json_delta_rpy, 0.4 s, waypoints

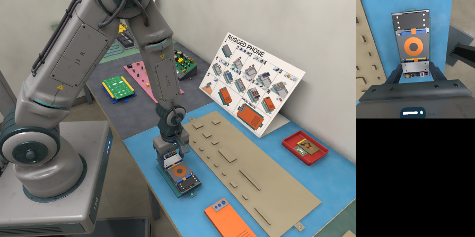R 379 127 849, -1 0 -100, -87 -49 1, 70. Base. Camera 378 -395 1523, 3 74 -68, 100 -5 0

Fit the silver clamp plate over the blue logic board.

{"arm": {"position": {"x": 0.1, "y": 0.1, "z": -1.1}, "rotation": {"roll": 0.0, "pitch": 0.1, "yaw": 0.0}, "grip": 0.73}, "base": {"forward": 0.1, "left": 0.0, "turn_left": 0.0}}
